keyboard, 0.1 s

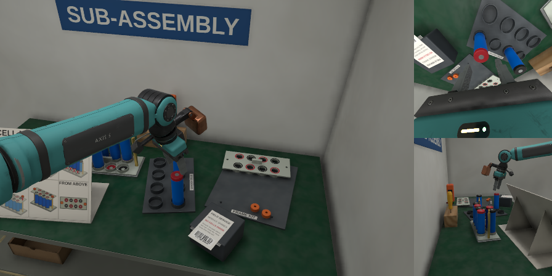R -79 614 725, 18 97 17, -67 -1 74, 53. Camera 1587, 1 58 82, 100 -2 0

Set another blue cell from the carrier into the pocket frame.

-
